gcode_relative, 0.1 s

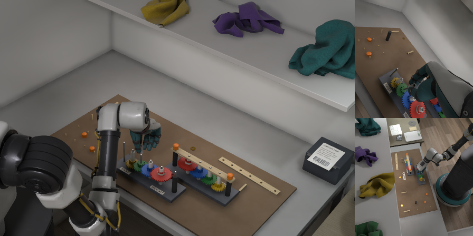R 500 -290 123, 0 0 -100, 99 -10 0, 5, tips 15 35 124, 21 55 126, 4 56 126, -13 50 122, -28 53 109. Base. Camera -853 -563 1263, 80 10 -60, 16 -99 5

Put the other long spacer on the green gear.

G91 G1 X-0.1 Y0.0 Z-3.2 A0.0 B0.0 C0.0 S0.0
